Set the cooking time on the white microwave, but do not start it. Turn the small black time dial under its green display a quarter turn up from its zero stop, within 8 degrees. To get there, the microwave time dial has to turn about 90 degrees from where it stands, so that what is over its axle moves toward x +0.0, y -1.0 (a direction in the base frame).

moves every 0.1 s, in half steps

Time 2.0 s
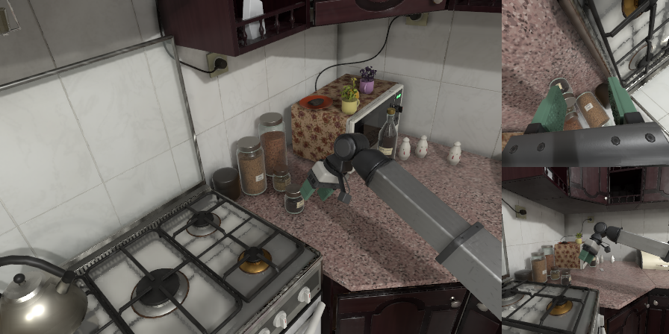C533 R527661457446584510420453462057e564628431

R590500570499516520500
R590500570500516521500
R590500570502516520500
R592498568500516518500
R590498570500516518500
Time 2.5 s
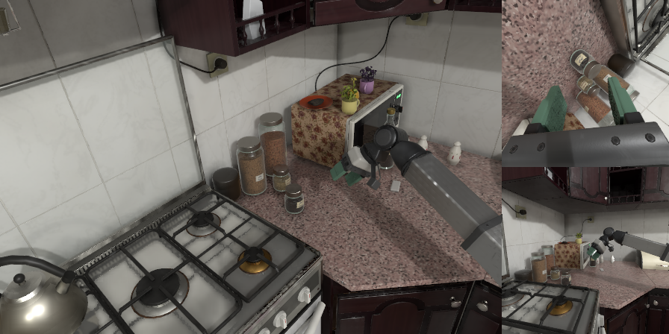C533 R551661476434572518426439473057e591633444

R590498570500516518500
R590500570500514518500
R589500571499514520500
R587500572499516520500
R587498572499516520500
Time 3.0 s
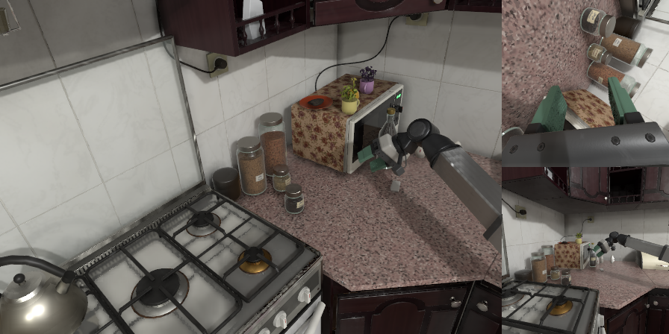C533 R574662495425560527435426483057e616638457

R589498574502516520500
R587498575502516520500
R586498576499516520500
R586498576499516520500
R584498578500516518500
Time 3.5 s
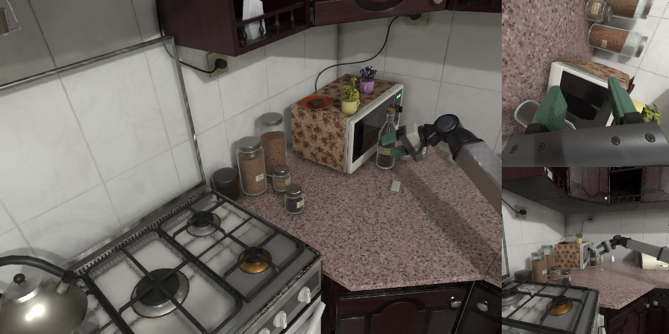C533 R598662515420546538448415492057e639644471

R583498579500516518500
R583498582499516520500
R583498582499516520500
R580496582499518520500
R577498584499518520500
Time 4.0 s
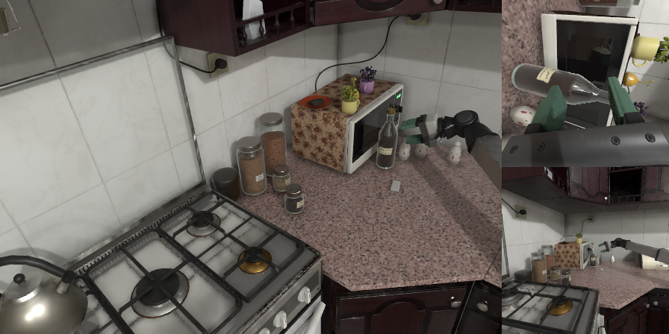C533 R619661537419531550464407500057e659650486

R577498587500516518500
R575498588500516518500
R574496590499516520500
R569498591499516520500
R566498594499516517500
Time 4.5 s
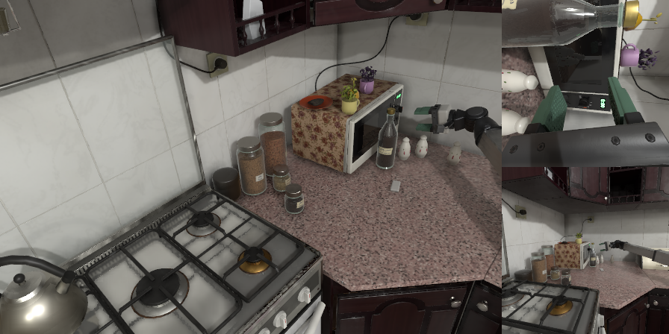C533 R639662561423518561481402505057e675656505

R560498586499514517500
R549496577499512514500
R537496558499510511500
R524496540501508507500
R513498521501504504500
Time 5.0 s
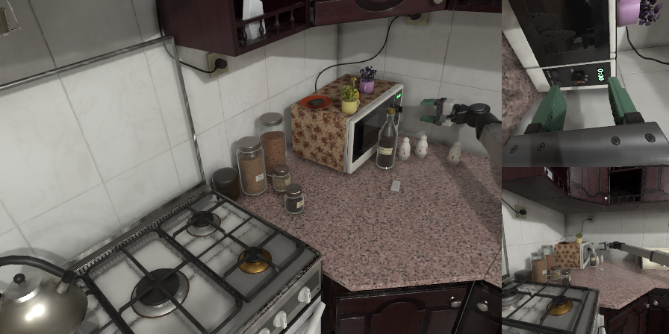C533 R650662578427511567492401507057e685659519

hold
hold
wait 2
R496496498
R494494500
R496494498
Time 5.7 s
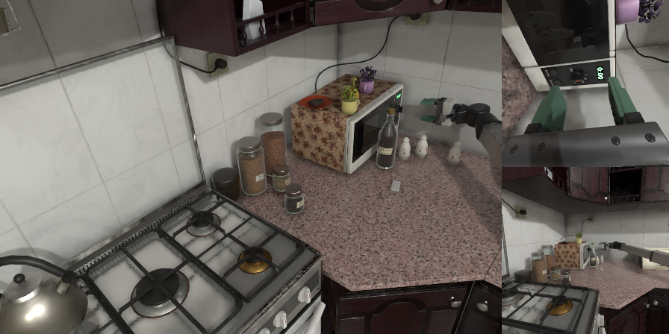C533 R650662578427510568493401507057e685659520

hold
hold
hold
R494502511
R488510526499502498500
R486520544
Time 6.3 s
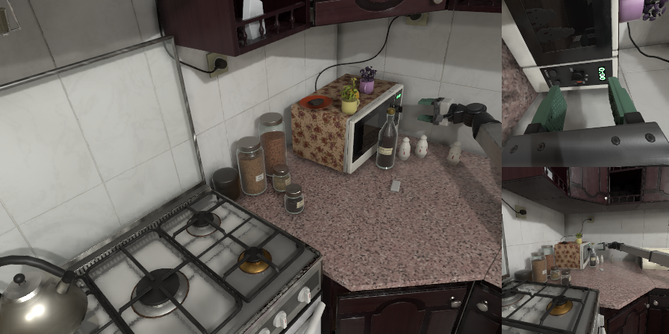C533 R649663581427511568492401507057e684660522

R485526556499502498500
R483526563500504500500
R479522561500504500500
R475520557
R470516553499502498500
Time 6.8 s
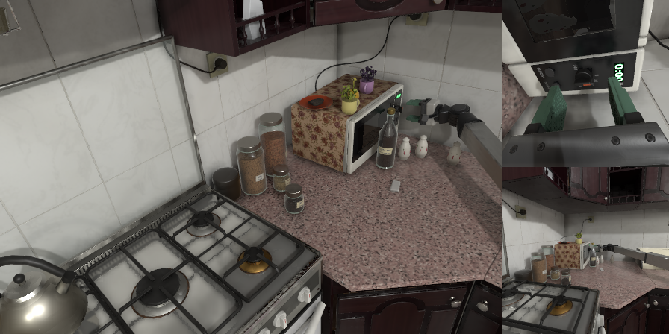C533 R643670598429511569492401508057e679666537

R467510545
R468506533
R477504523
R485500513
hold
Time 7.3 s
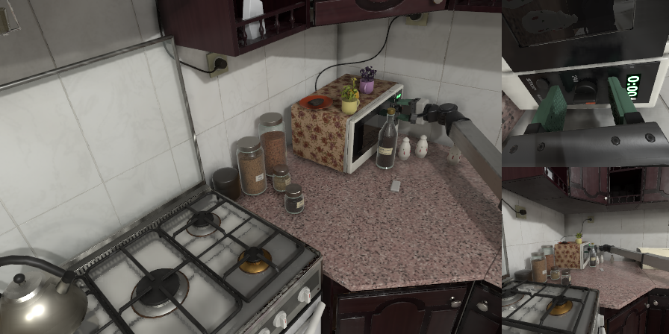C533 R637672605429512570492401509057e672668545

R497496500
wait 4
R500496500
hold
hold
hold
R497498500500500500460
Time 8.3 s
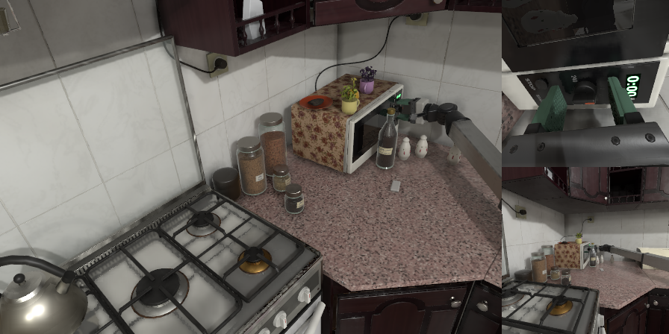C533 R637672605429512570492401509057e672668546

R495498504501500502460
R495498504501500502460
R497498500502500499469
hold
R497498500497500500500
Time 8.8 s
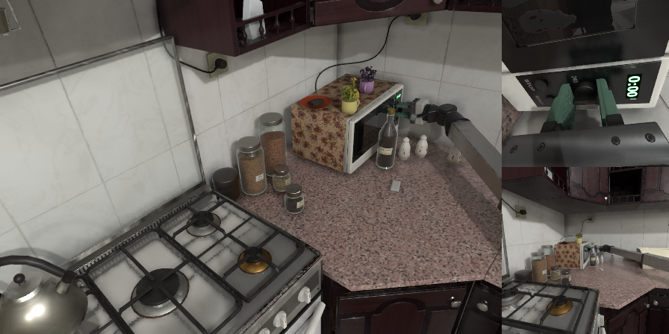C533 R637672605429511570493401508031e672669546

R497498500490500506500
R497498500480502517500
R497498500467506529500
R497498500453508541500
R497498500447508549500
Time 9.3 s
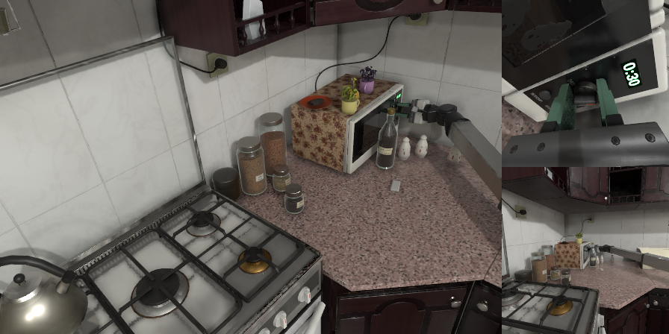C533 R637672605429510570519408533030e672669546

R497498500444508552500
R496496501444508552500
R496496501443508553500
R496496501443508553500
R496496501446508553500
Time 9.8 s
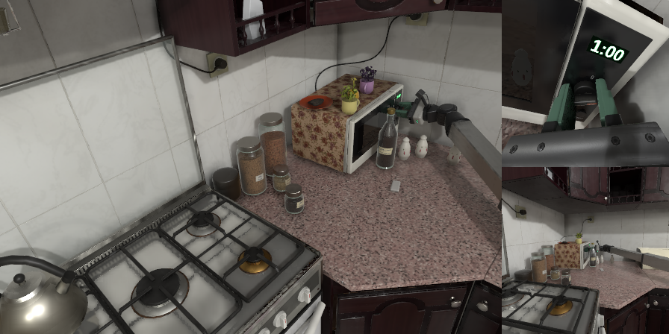C533 R637673605429511570558453567029e672669546

R496496501450508549500
R496496501455508545500
R496496501465504533500
R496496501477502520500
R497496503489502509500
